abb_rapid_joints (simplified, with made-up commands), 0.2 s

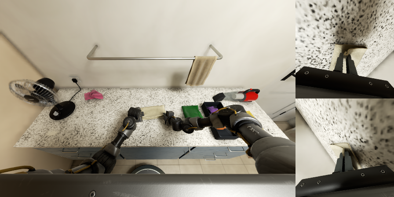R joints 57 26 -124 83 20 -42 19, 581 -147 283, 74 24 -63, -66 9 -75, 3. L joints 14 -4 -27 82 10 -71 -63, 559 64 294, 43 -11 -90, 90 19 40, 11. Torso joints 937. Base. Head 0 50. Camera 127 0 1041, 64 0 -77, 0 -100 0
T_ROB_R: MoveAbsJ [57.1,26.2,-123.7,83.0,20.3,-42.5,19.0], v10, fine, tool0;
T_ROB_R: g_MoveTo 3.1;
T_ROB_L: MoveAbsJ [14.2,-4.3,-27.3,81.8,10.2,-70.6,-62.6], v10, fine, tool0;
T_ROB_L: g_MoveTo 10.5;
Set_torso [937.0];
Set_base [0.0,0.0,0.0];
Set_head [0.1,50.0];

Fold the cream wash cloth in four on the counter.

T_ROB_R: MoveAbsJ [57.2,26.4,-123.6,83.2,20.3,-42.7,18.9], v10, fine, tool0;
T_ROB_R: g_MoveTo 16.1;
T_ROB_L: MoveAbsJ [14.2,-4.3,-27.3,81.9,10.2,-70.7,-62.6], v10, fine, tool0;
T_ROB_L: g_MoveTo 39.5;
Set_base [0.1,0.0,0.0];
Set_head [0.2,50.0];
